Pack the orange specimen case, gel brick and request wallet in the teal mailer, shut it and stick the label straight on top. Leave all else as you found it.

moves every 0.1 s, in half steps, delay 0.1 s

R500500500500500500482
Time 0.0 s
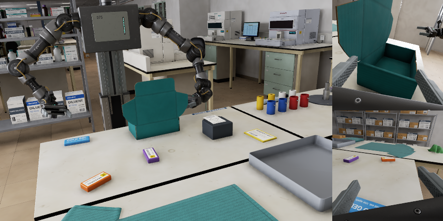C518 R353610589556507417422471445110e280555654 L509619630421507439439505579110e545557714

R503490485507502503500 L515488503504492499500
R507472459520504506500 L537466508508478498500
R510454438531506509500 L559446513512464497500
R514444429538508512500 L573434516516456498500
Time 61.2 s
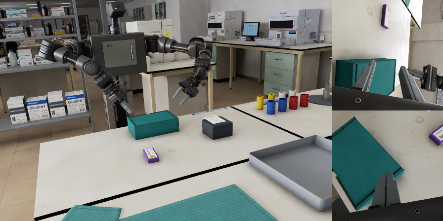C518 R445614593557582492485500401000e350529608 L509604605438549439444418492044e559553707

L591498528502450534500
L591508528501450533500
L591516528501450531500
L593524528503448532500e509520566
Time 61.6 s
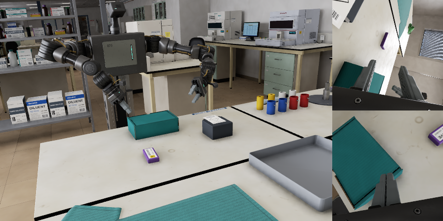C518 R445613593557582492486500401000e349528608 L529604610455537419472408474044e565561726

L591530528503448532500
L586534527501452531500
L568552517501462522500
L542566503501476514500
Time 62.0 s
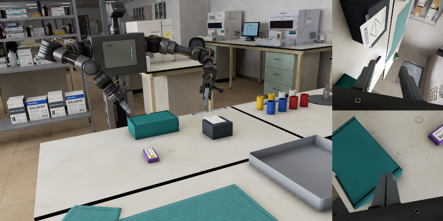C518 R445613593557581492486500401000e350529608 L548611616479531407505406467044e566566739

L517564492499488506500
L504550491
L499526494500500500500
hold
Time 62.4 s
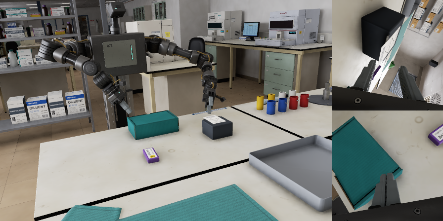C518 R445614593557582492486500401000e350529608 L552623615485530406512406468044e563574737

hold
hold
L495508481
L493514461
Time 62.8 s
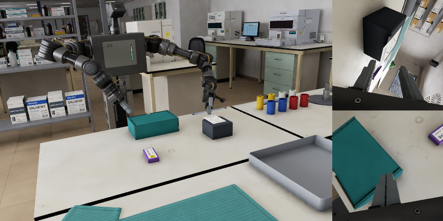C518 R445613593557582492486500401000e350529608 L552624615485530406512406468044e563574737

L490516455
L493512461500498500500
L494510466
L496506474
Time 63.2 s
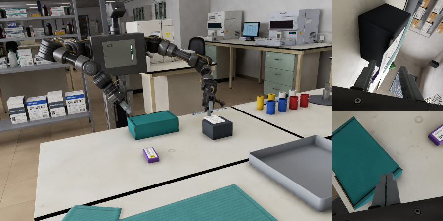C518 R445614593557582492486500401000e350529608 L550627605485530406513406468044e560578729

L497504486
hold
hold
L500498502500500500460
L500498500500500500460
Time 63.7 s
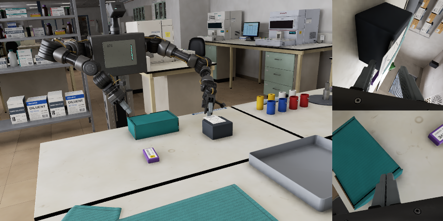C518 R445613593557582492486500401000e350529608 L550628603485530406513406468044e558579725

L500500500500500500460
L500500500500500500464
hold
hold
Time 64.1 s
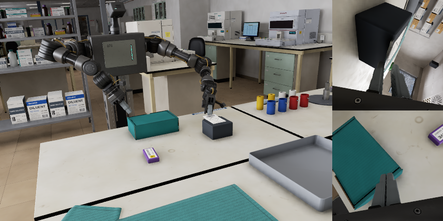C518 R445613593557582492486500401000e350529608 L550628603485530406513406468007e558579725

L500496500
L500484500
L500468498
L501458496
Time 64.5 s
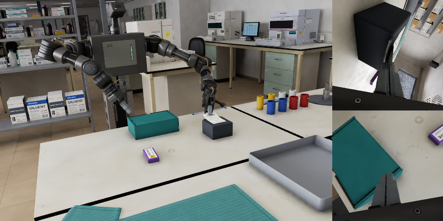C518 R445613593557582492486500401000e350529608 L550627603485530406512406468000e559578726

L503450495e513468503
L502442500
L499438502
L497444505
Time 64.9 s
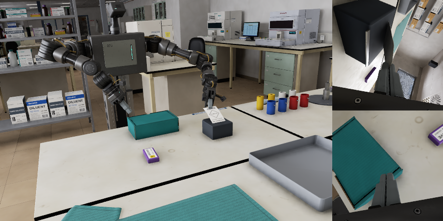C518 R445613593557582492486500401000e350528608 L550616602486530406513406468000e562572727

L497456505
L499476502
L500490500
hold
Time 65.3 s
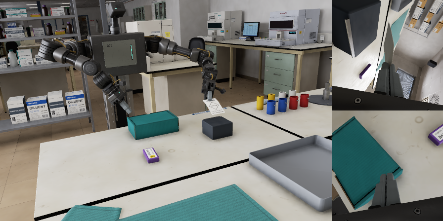C518 R445613593557582492486500401000e350529608 L550607603486530406513406468000e564568729

hold
L470500505
L439500510
R498500500 L417500515
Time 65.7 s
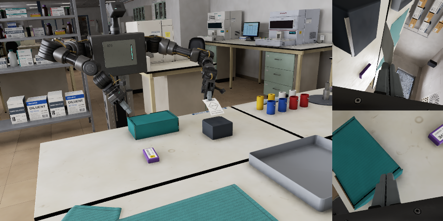C518 R445613593557582492486500401000e350528608 L548607603485530406513406468000e564568729

L406500518
L399500517e494512493
L397502518
L399500517
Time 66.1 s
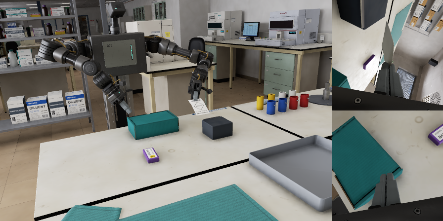C518 R444614593557582492486500401000e349529608 L528607607486530406513406468000e563571729

L397500518500502500500
L399500517
L397500518
L399502517e469540466
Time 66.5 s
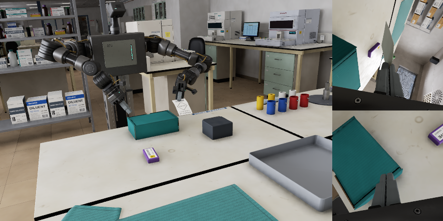C518 R444614593557582492486500401000e349529608 L506607611485530406512406468000e559577725

L399500517e464542461
L398502520e456552461
L402502519
L408510518
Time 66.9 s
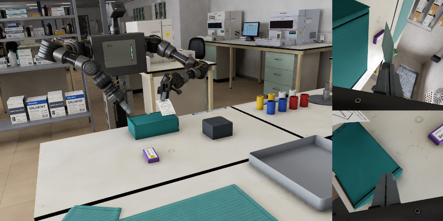C518 R445614593557582492486500401000e349529608 L485607615485530406512406468000e551587717

L421520514
L455532509
R505502503 L484542504
R529506510 L497540507
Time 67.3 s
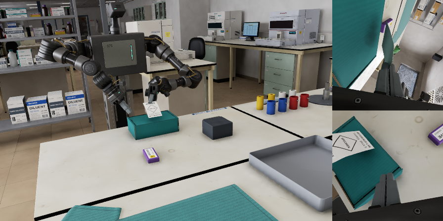C518 R444614593557581492486500401000e349529608 L469611618485531406512406468000e539600714

R558512519e557506499 L498532511
R581518528500502502500e581508502 L496526511
R594522532e596516506 L496528511
R598522534500502500500 L496528509
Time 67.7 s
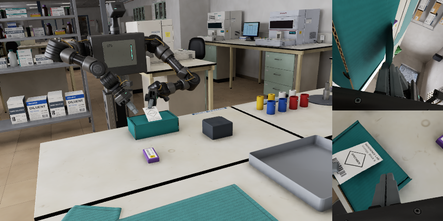C518 R455616596557582492485501401000e360530608 L468619620485530406512406468000e536605717

R592522532 L497524507
R565528524 L499514504
R536534514
R514536505
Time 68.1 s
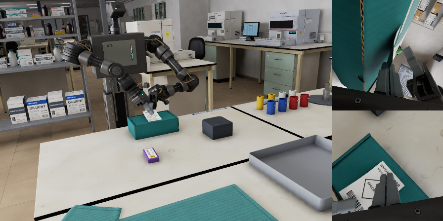C518 R474621602557582492484501401000e379536611 L467624622485530406512406468000e535607719

R502532500
R498518499
hold
hold
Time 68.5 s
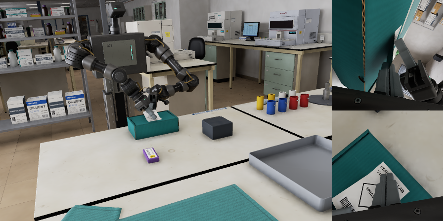C518 R476627603557582491484501401000e381540612 L467624621485530406512406468000e535607719

L499500502500500500513
hold
hold
hold
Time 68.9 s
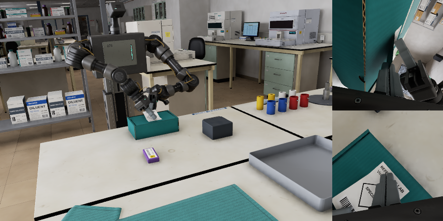C518 R476627603557582491484501401000e381540612 L467624622485530406512406468006e535607719

L501498504
L505494519e509496510
L511490538
L532480548
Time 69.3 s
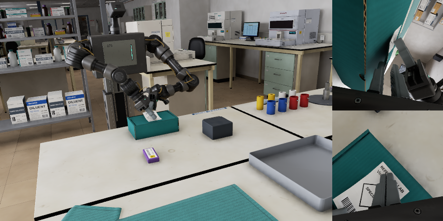C518 R476627603557582491484501401000e381540612 L467623623485530406512406468013e535607720

L555472551
L569468550
R500500500 L574466544
R500486500 L581466539e574418553
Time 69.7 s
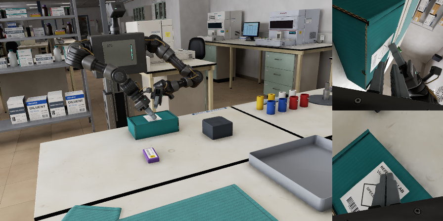C518 R476627603557582491484500401000e381540612 L478618634485530406512406468013e545601731

R497472505 L581468532500500500540
R489476525 L584470527500500500540
R480490546 L586474525500500500540
R482506545 L586476525500500500540
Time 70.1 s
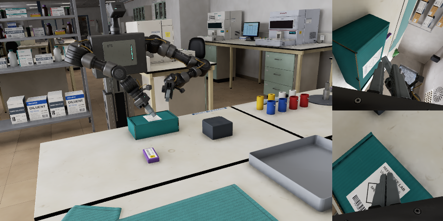C518 R475624605557582491484500401000e380537611 L496611641485530406512406468013e560583743

R488514529 L581480520500500500540
R495522515 L563488514500500500540
R499520504e506508501 L544494510500502500540
R498498500 L522496505500500500527
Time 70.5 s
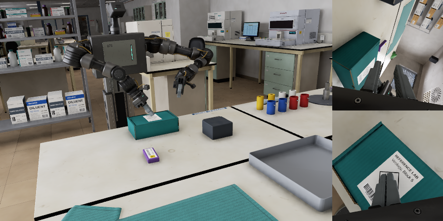C518 R472626612557582491484500401000e378539611 L512607646485530406512406468033e566568755

R497476505
R489476525 L498500500500500500500
R481490543
R483506541
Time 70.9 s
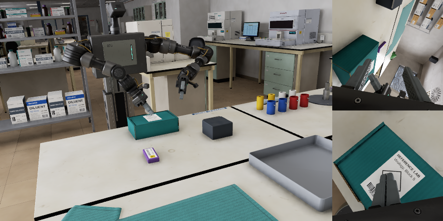C518 R471624615557582491484500401000e378536611 L515606647485530406512406468060e567566757

R490516527
R495524514
R497524507
hold
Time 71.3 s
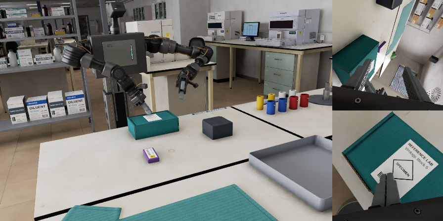C518 R469627621557582491484500401000e377538610 L515606647485530406512406468060e567566757

R500504500
hold
hold
hold
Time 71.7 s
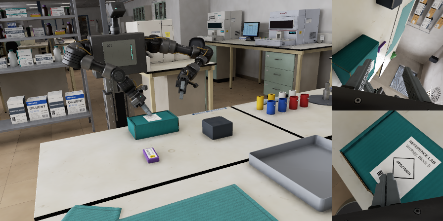C518 R469628621557582491484500401000e377540610 L515606647485530406512406468060e567566757

hold
R500478500
R496454499500502500540
R477440489500504500540e477444497 L500498500
R452444480500506502540e458442495
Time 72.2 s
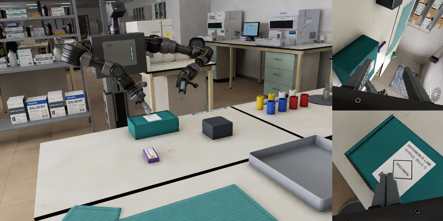C518 R468622621557582491483501401003e377536610 L515607646485530406512406468060e567566757

R430452471501510504540e435454493
R411464463501514506540e422464493
R405470461501514506540e417468497
R405470461501514504537e408468501
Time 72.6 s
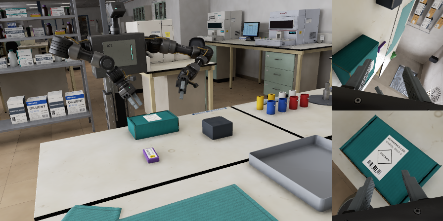C518 R452612614554583486475500403060e364526609 L515606646485530406512406468060e567566757

R405470461501514504500e409468507
R405470461501514506500
R406470460503514505500
R411472463503512505500
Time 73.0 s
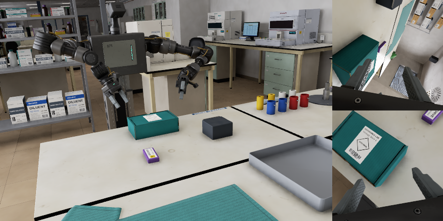C518 R431605606549585482465500406090e344519611 L515606646485530406512406468060e567566757

R432478473501510504500
R455486482
R477494491500504502500
hold
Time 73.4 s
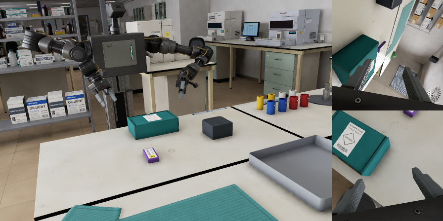C518 R418601601547586480459501409090e329516614 L515606646485530406512406468060e567566757

hold
hold
hold
hold
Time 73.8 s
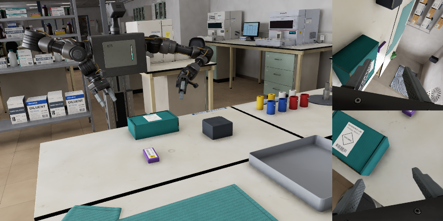C518 R418601601546586480459501409090e329516614 L515606646485530406512406468060e567566757

hold
hold
hold
hold
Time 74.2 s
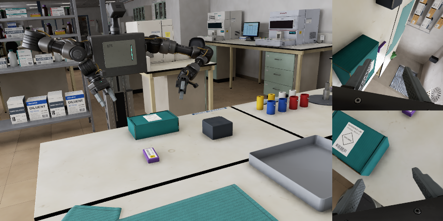C518 R418601601546586480459501409090e329516614 L515606646485530406512406468060e567566757

hold
hold
hold
hold
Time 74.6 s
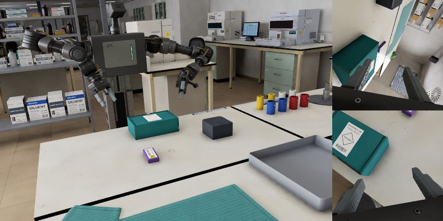C518 R418601601546586480459501409090e329516614 L515606646485530406512406468060e567566757

done
